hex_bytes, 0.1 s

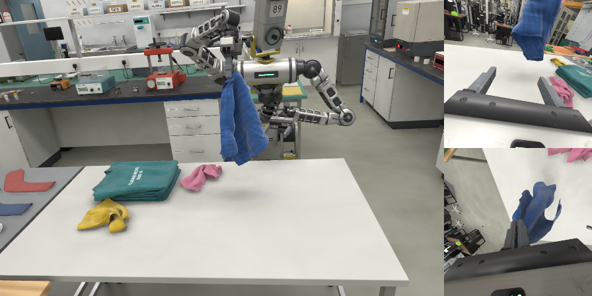R 4 261 1181, -9 89 -45, 16 46 87, 2. L 193 584 1362, -46 14 -88, -89 0 46, 88. Base. Camera 1571, -4 42 91, 100 8 0

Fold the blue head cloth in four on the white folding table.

7D7808809800800800F8F8047FD8078368037F5333800800800
